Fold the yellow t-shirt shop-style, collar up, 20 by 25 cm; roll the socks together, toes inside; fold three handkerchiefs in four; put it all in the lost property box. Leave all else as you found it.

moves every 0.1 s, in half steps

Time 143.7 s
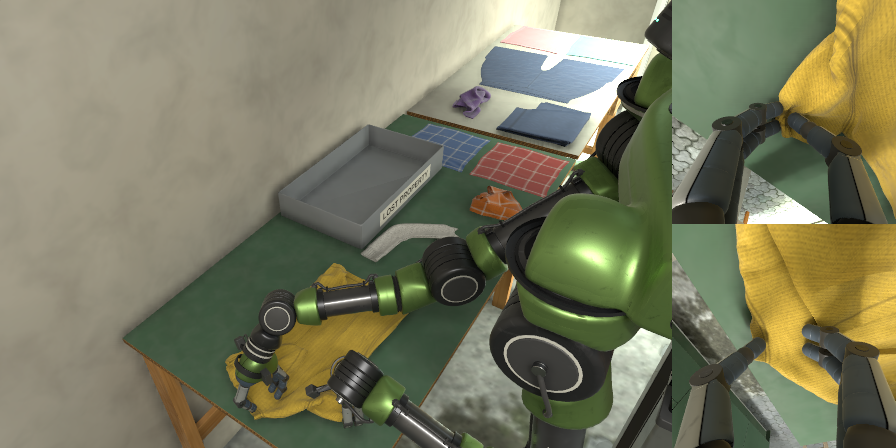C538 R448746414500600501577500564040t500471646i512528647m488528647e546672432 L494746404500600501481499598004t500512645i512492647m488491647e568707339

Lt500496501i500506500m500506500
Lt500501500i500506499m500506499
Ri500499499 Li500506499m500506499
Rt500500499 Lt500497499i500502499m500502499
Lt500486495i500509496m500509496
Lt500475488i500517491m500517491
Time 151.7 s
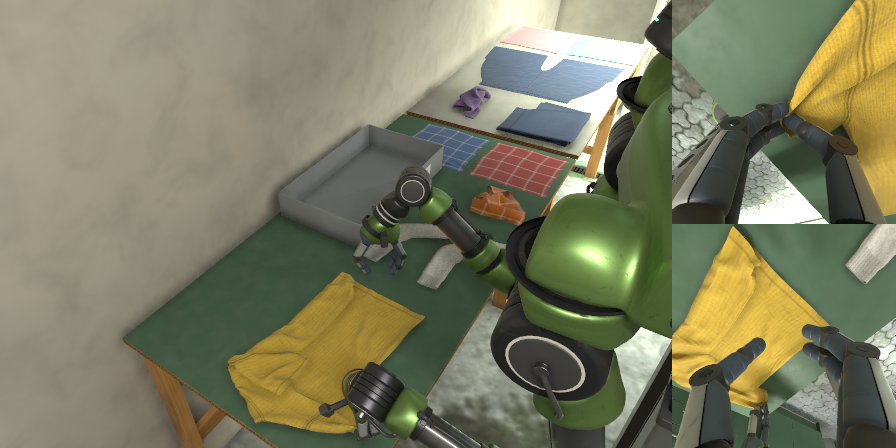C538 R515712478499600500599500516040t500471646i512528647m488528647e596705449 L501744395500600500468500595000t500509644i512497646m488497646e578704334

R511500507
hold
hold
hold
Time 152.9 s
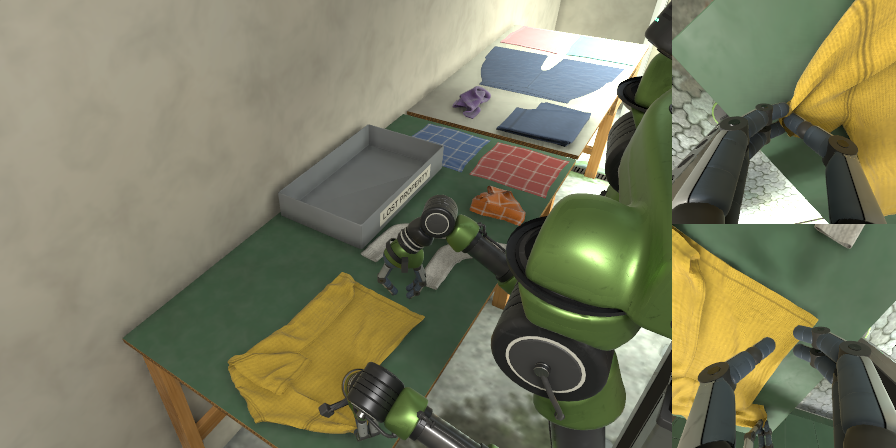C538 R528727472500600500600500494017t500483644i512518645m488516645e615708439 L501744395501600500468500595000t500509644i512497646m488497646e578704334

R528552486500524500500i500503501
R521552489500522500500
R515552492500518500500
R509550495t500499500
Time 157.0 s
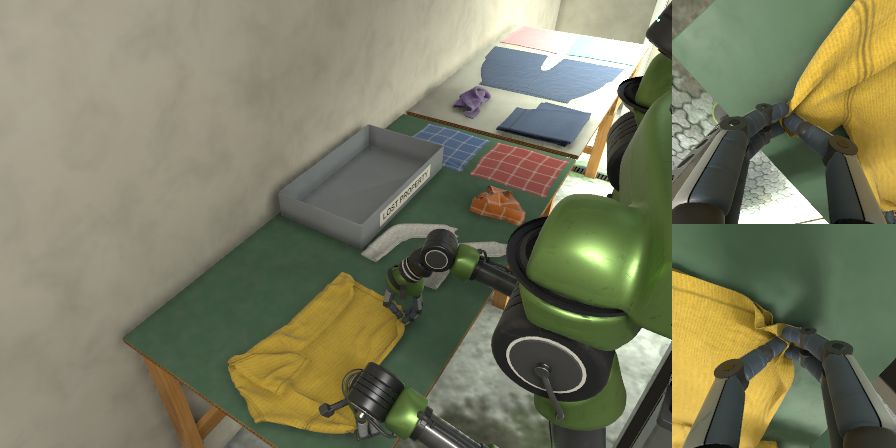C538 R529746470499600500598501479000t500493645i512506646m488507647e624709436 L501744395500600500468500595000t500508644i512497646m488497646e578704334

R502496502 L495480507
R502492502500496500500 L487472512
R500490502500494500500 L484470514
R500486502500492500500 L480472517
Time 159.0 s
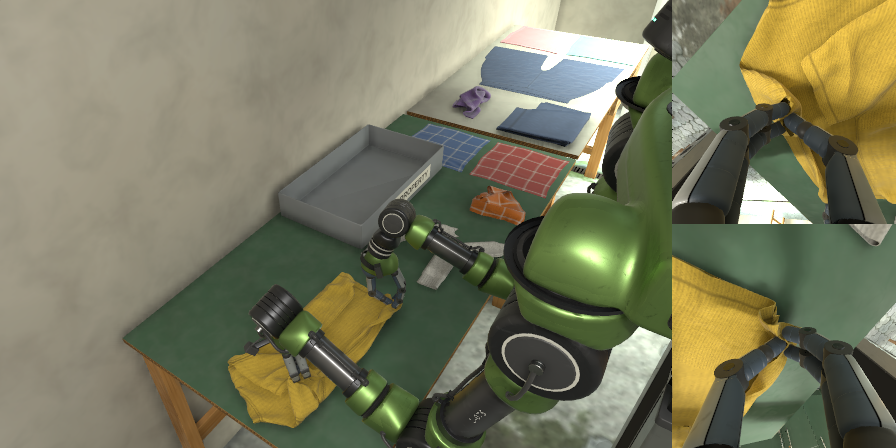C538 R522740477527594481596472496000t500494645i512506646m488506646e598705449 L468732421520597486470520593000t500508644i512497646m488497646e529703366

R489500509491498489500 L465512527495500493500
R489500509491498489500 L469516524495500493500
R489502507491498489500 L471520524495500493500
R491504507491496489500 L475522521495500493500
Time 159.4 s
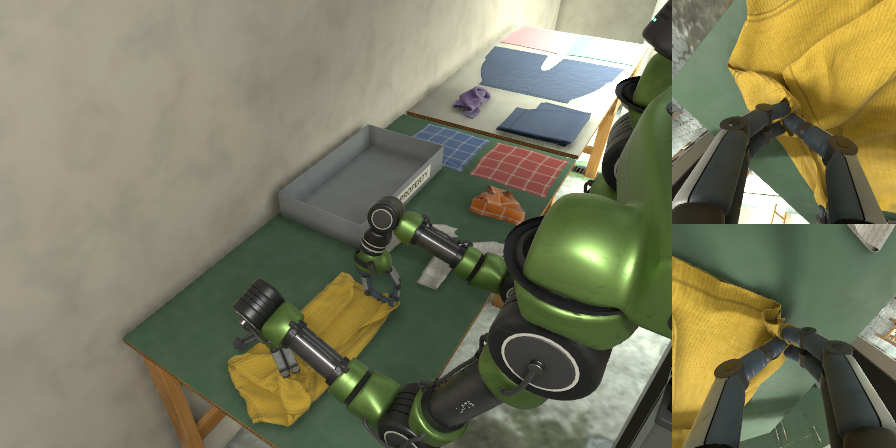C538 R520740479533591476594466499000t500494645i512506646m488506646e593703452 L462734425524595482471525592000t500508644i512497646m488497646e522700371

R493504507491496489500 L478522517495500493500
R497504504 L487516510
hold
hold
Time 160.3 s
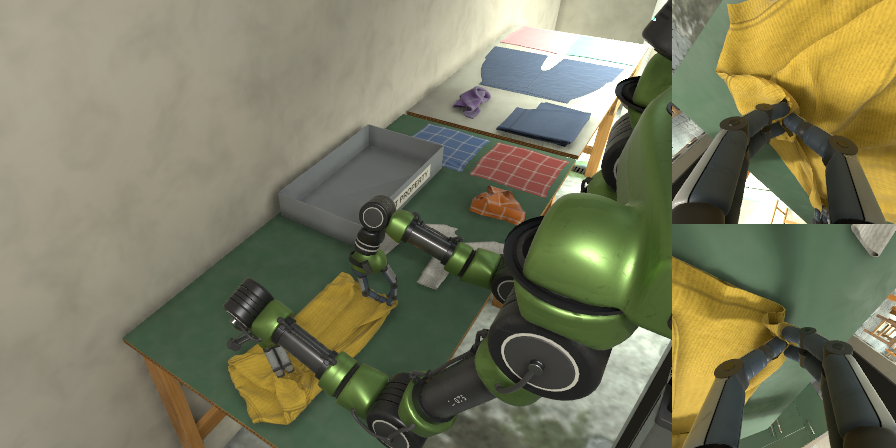C538 R519741479538589473592462502000t500494645i512506646m488506646e589702454 L459738427527594480472528592000t500508644i512497646m488497646e519698374

hold
L502498500
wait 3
R506500497502500504500 L500504500502500502500
R509502495505500507500 L500510500503500506500
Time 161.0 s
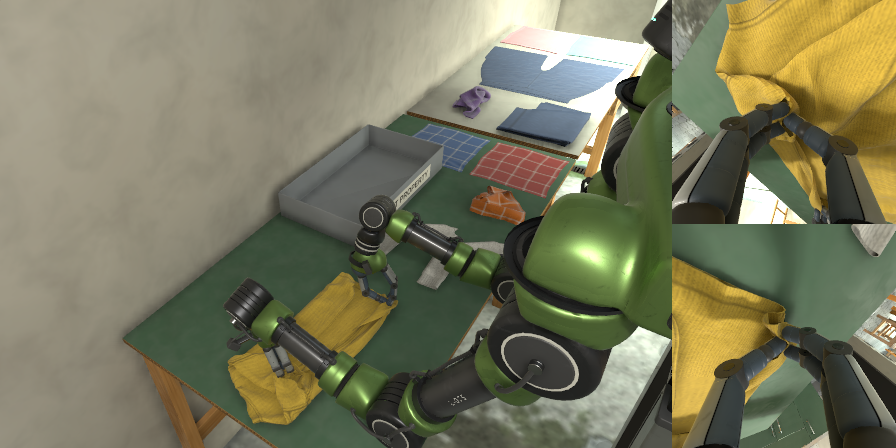C538 R519741479537589473592462502000t500494645i512506646m488506646e589702454 L459738427527594480472527592000t500508644i512497646m488497646e519698374

R513504492507500511500 L500514500505500509500
R513504490509500511500 L500514500507500511500
R513504490510500513500 L498514502507500511500
R513504490510500513500 L498516502507500509500
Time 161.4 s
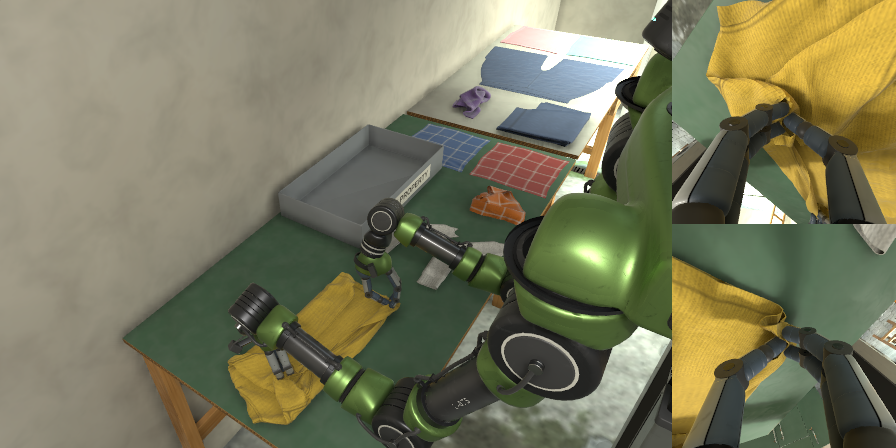C538 R520742478532592477595467500000t500494645i512506646m488506646e594704451 L459740428522596484470523593000t500508644i512497646m488497646e521699372

R513506490508500513500 L498518502507500509500
R513504492507500511500 L498516502507500509500
R509504493505500507500 L498510500
hold
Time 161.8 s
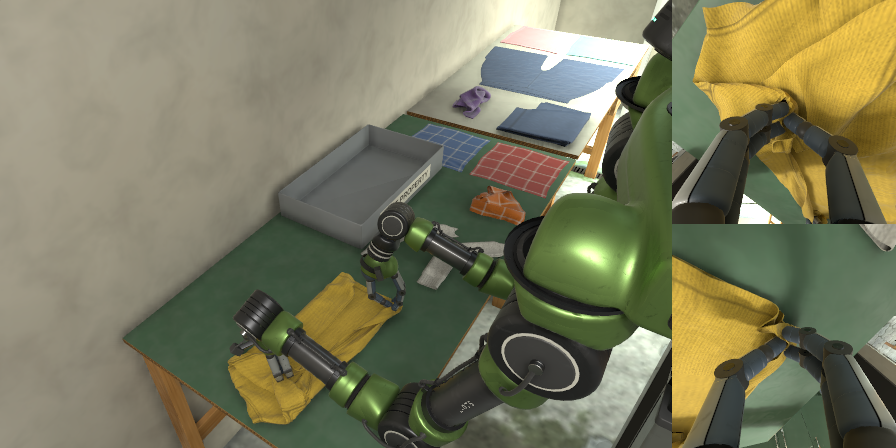C538 R522743477526595481596474499000t500494645i512506646m488506646e599706448 L458743428518598487469518594000t500508644i512497646m488497646e523700370

R504500498
L502500500500500502500
L502500500
hold
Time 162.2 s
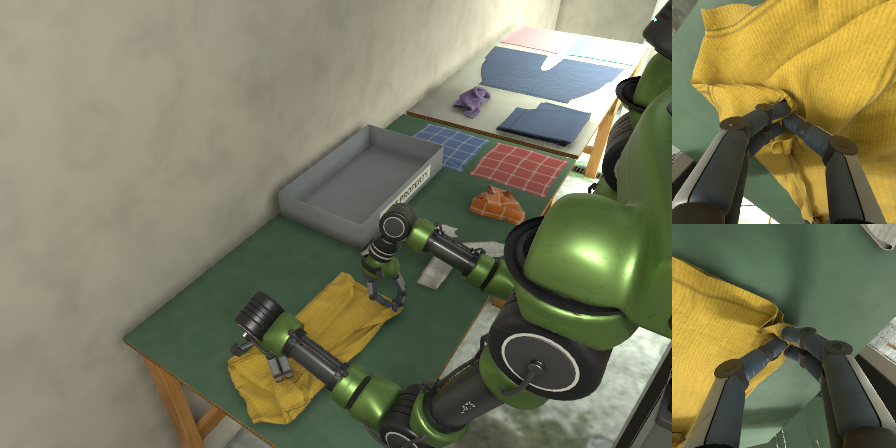C538 R522743477525595482597474499000t500494645i512506646m488506646e600706448 L458743428517598488469517594000t500508644i512497646m488497646e524701370

hold
hold
R502498498502500504500t500529481i500477487
R504498498505500505500t500520488i500485492m500485492
R506498497505500507500t500501497i500500498m500501498
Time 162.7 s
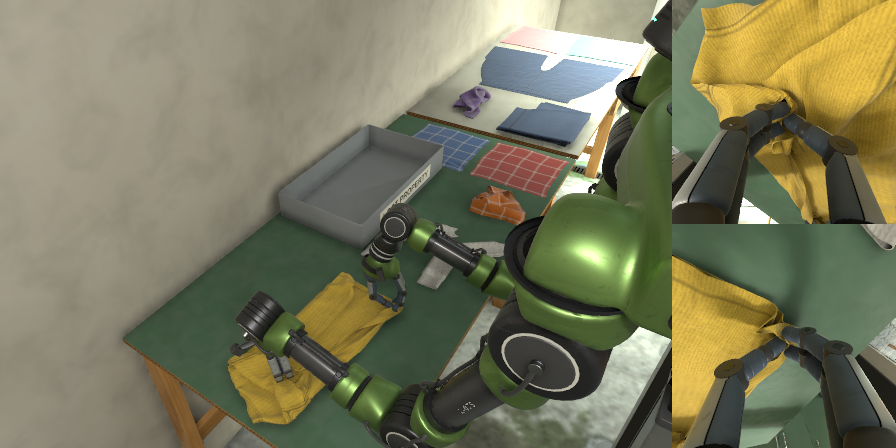C538 R522743477524595482597475498000t500494645i512506646m488506646e601706448 L458743428517598488469517594000t500508644i512497646m488497646e524701370

R508498497505500507500t500488500i500511500m500512500
R510498497505500507500t500485501i500513501m500514501
R510498497505500507500t500485501i500514501m500514501
R508496497507500507500t500493501i500507501m500506501
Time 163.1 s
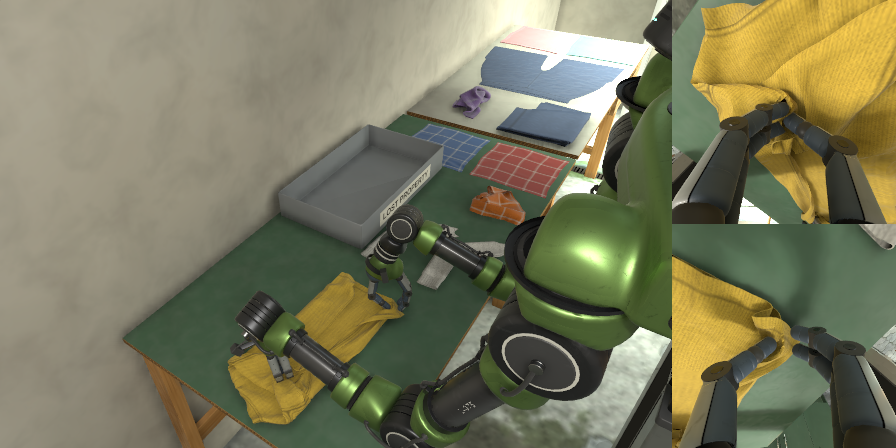C538 R523743477520597485598479498020t500481645i512517647m488518647e604707446 L458743428517598488469517594000t500508644i512497646m488497646e524701370

R508496497507500507500t500499500i500502500
R508494497507500509500m500499500
R508490499505500509500i500499500
R508484499505500509500
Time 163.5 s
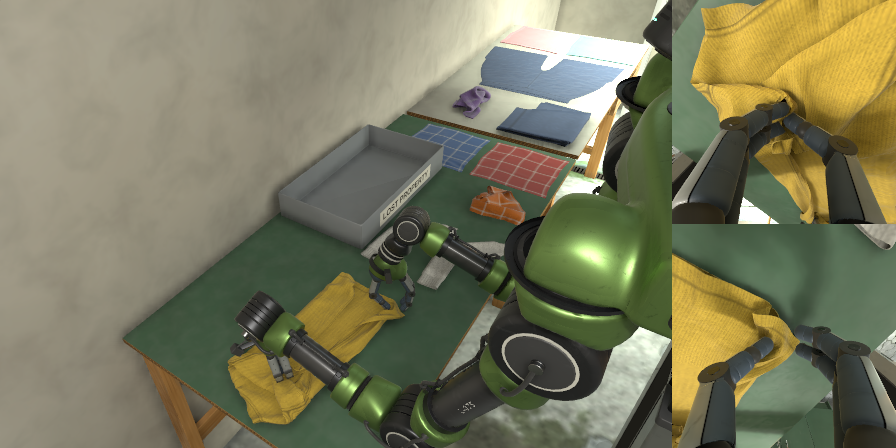C538 R524742476516598489599483497023t500479645i512520647m488520647e607708444 L458743428517598488469517594000t500508644i512497646m488497646e524701370

R508480497507500509500
R509474495507498511500
R513470492510498513500
R519466488510496515500
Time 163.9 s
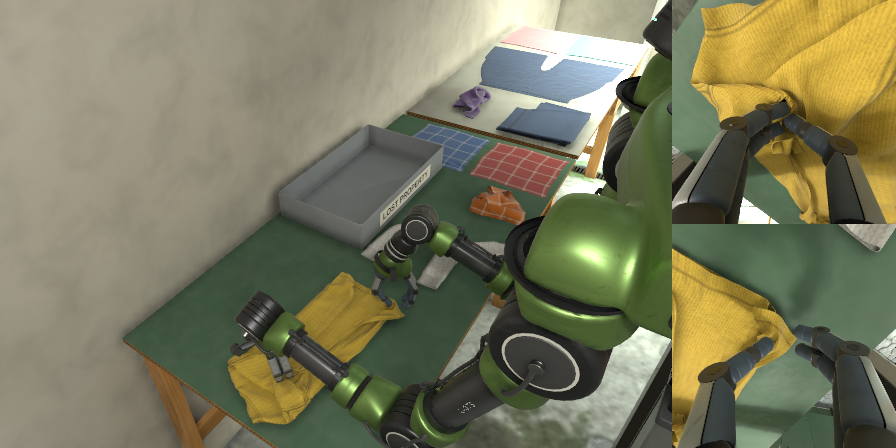C538 R525739476510599493599490497023t500480645i512519647m488519647e611708442 L458743428517598488469517594000t500508644i512497646m488497646e524701370

R520462485510496515500
R524468483510496513500
R524474483508496513500
R526484483505496509500
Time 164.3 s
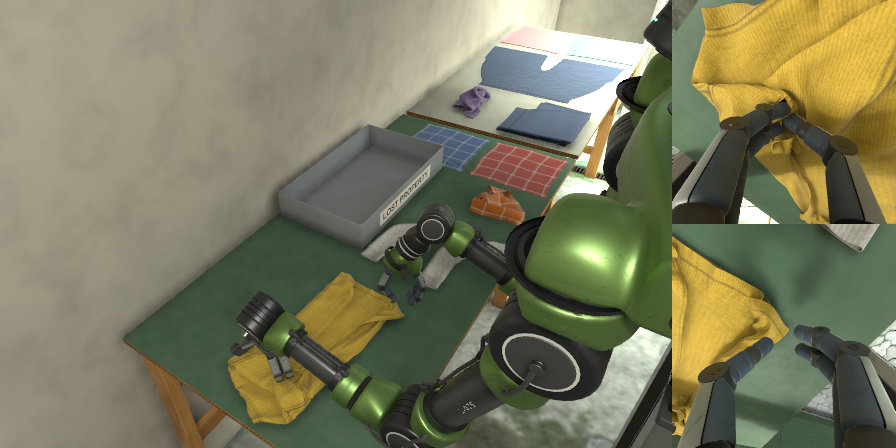C538 R529733474502600499600498499023t500480645i512519647m488519647e617709439 L458743428517598488469517594000t500508644i512497646m488497646e524701370

R528494480503496506500
R528502480502496502500
R529510478500496500500
R531516478500496500500
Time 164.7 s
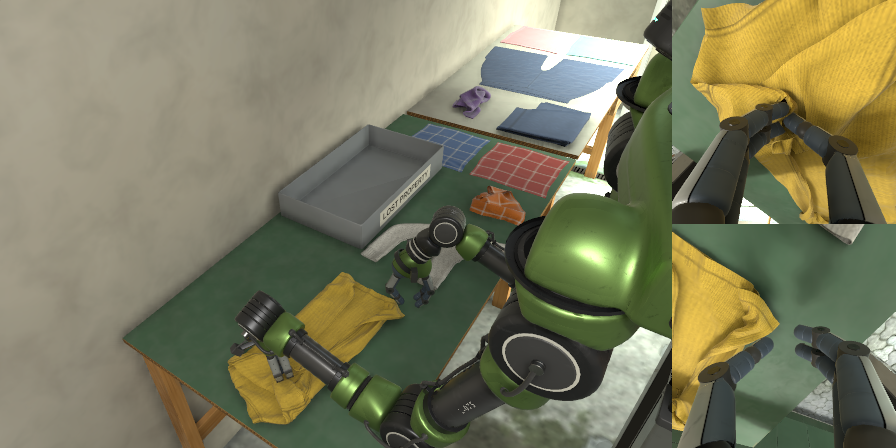C538 R533733471500600500600500501023t500480645i512519647m488519647e623709436 L458743428517598488469517594000t500508644i512497646m488497646e524701370

R531522478500496500500
R524516483
hold
hold
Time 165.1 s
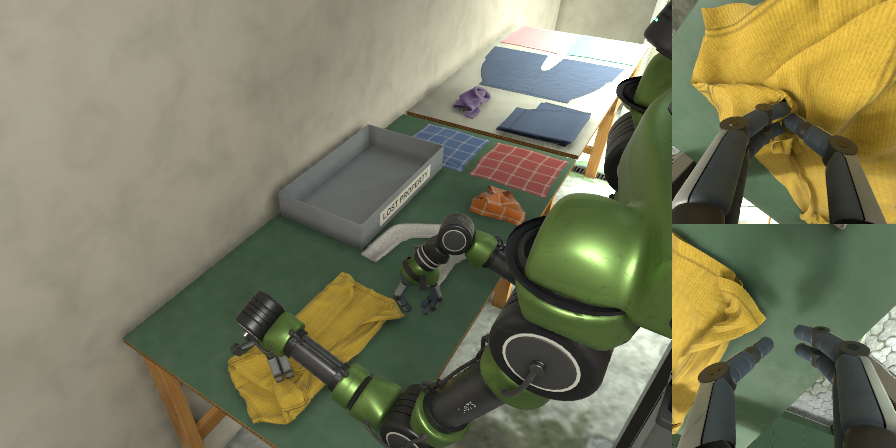C538 R537736468500600500600500503023t500480645i512519647m488519647e629708433 L458743428517598488469517594000t500508644i512497646m488497646e524701370

hold
R502500500
R502500500
R500500498499500504500t500491500i500509500m500508500
R494500497500502512500t500483500i500517500m500517500
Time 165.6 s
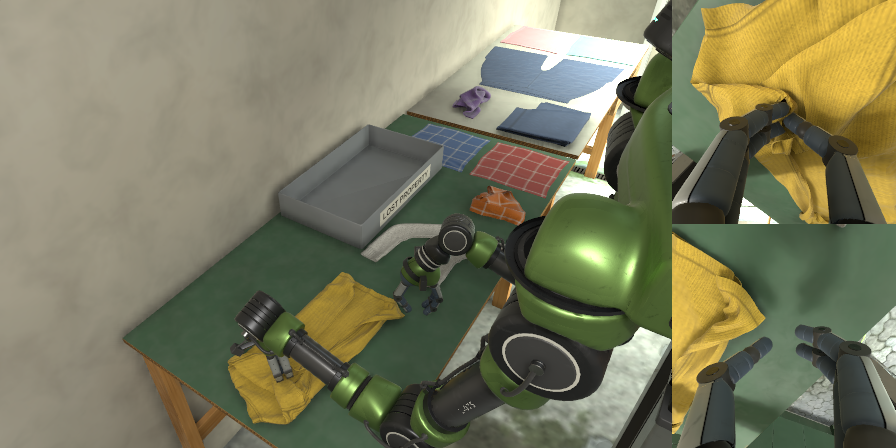C538 R537736468499600500600501503030t500476645i512523647m488522647e629708433 L458743428517598488469517594000t500508644i512497646m488497646e524701370

R489500495501502520500t500483500i500518500m500518500
R487500496501504524500t500488500i500512500
R487502496499504526500
R487502496500504528500t500498500
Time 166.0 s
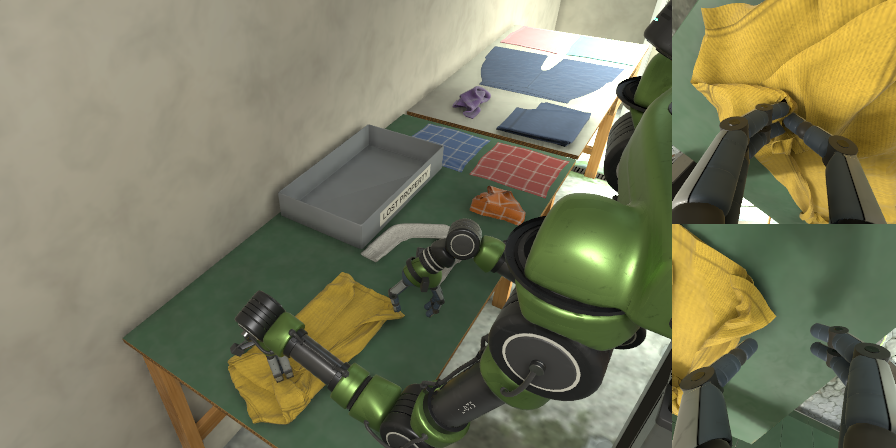C538 R534736467486599500599514501059t500461646i512537647m488538647e633708431 L458743428517598488469517594000t500508644i512497646m488497646e524701370

R487504496500504528500
R488504498500504528500
R488504500499504526500
R488504500499504526500
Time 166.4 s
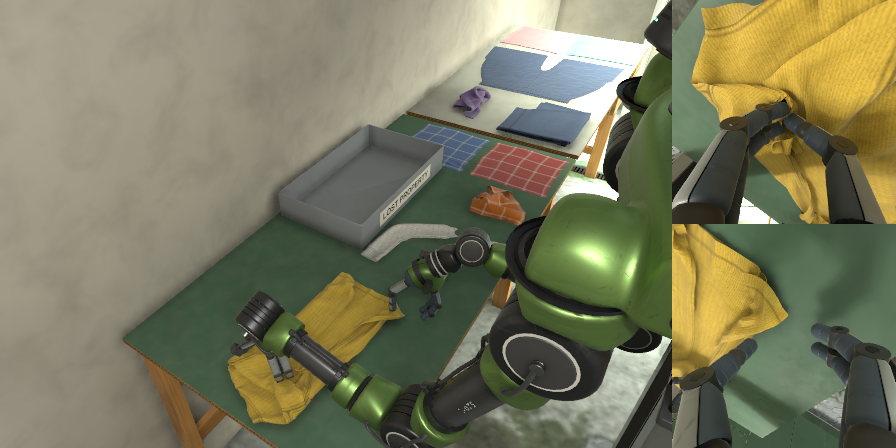C538 R531737467471596500596529499060t500461646i512537647m488538647e639706428 L458743428517598488469517594000t500508644i512497646m488497646e524701370

R490506501500504528500
R490508501500506528500
R492510503501504526500
R492512503501502520500
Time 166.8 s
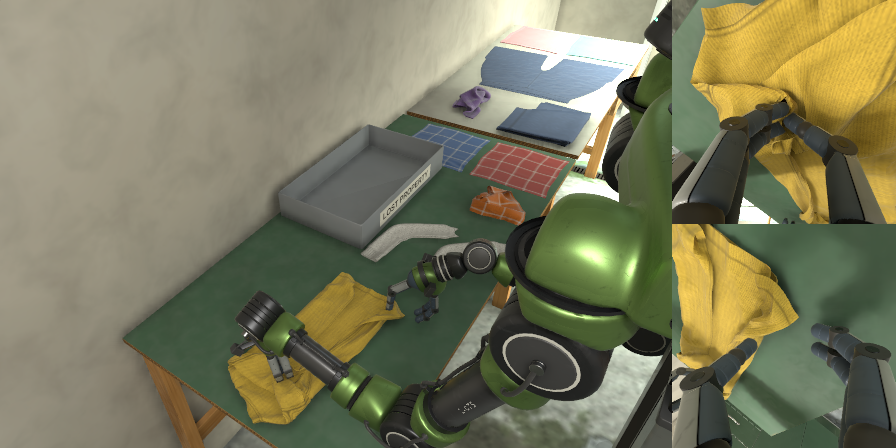C538 R529738467457590502590543497060t500461646i512537647m488538647e644705424 L458743428517598488469517594000t500508644i512497646m488497646e524701370

R491516505500500516500
R491518505500500514500
R487516508
R485510508501500506500
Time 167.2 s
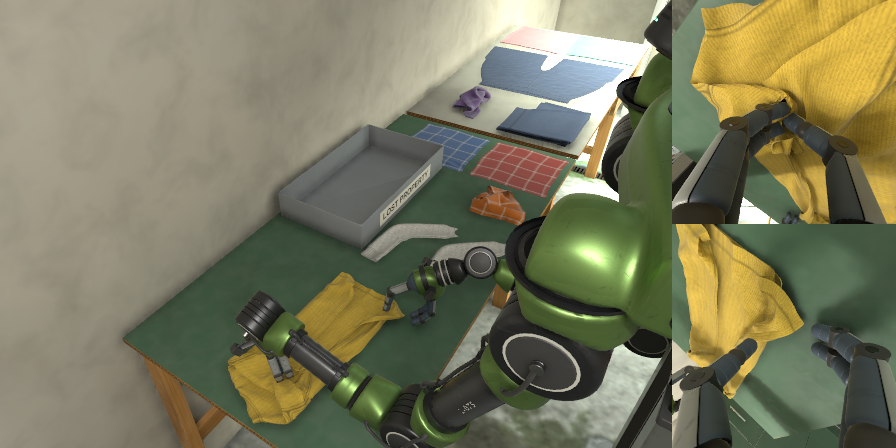C538 R527741468451587502587549497060t500461646i512537647m488538647e645704423 L458743428517598488469517594000t500508644i512497646m488497646e524701370

R479502511
R476500513
R472498516
R472498518
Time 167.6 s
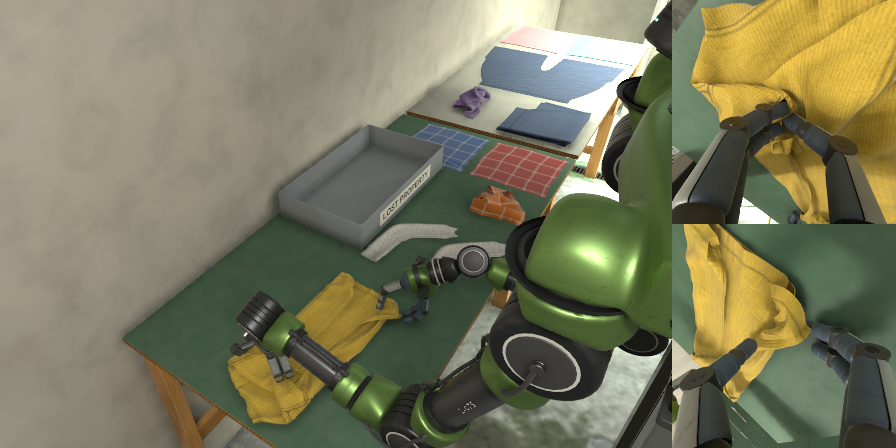C538 R523741471450587502587550497060t500461646i512537647m488538647e641705425 L458743428517598488469517594000t500508644i512497646m488497646e524701370

R474496517
R476492517
R478488515
R478482515
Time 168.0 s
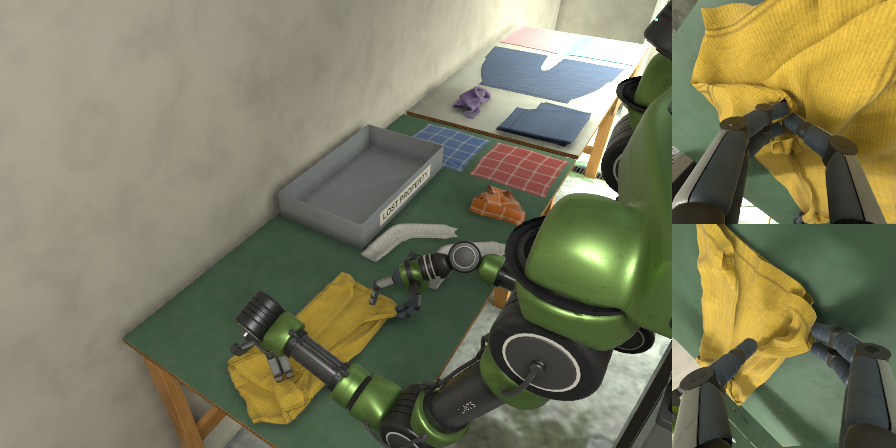C538 R519740474450587502587550497060t500461646i512537647m488538647e636707428 L458743428517598488469517594000t500508644i512497646m488497646e524701370

R478478515
R478474517500502498500
R478474517499500496500
R474474519499500494500
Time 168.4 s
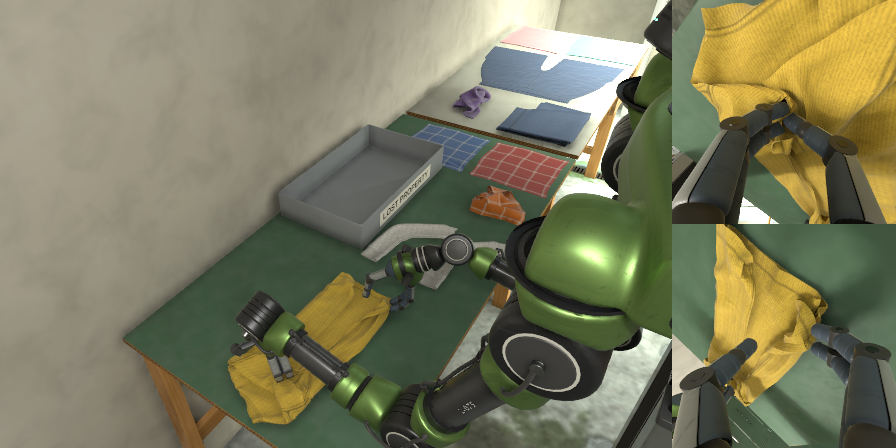C538 R515736476451587502587549497060t500461646i512538647m488538647e632708430 L458743428517598488469517594000t500508644i512497646m488497646e524701370

R473482522501500492500
R469490526501500492500
R465498529501500490500
R463504529500500488500
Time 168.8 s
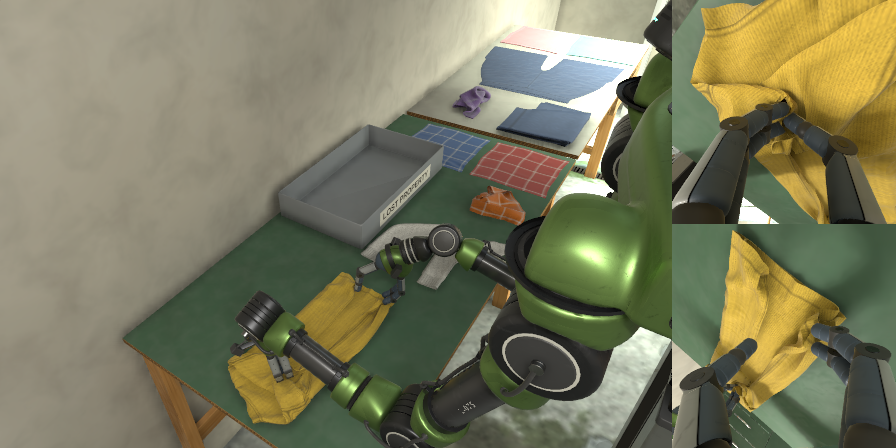C538 R510735481456590502590544497060t500461646i512538647m488538647e624708435 L458743428517598488469517594000t500508644i512497646m488497646e524701370

R462510531500500488500
R463518529500500488500
R463522529498500488500
R467524526500500488500
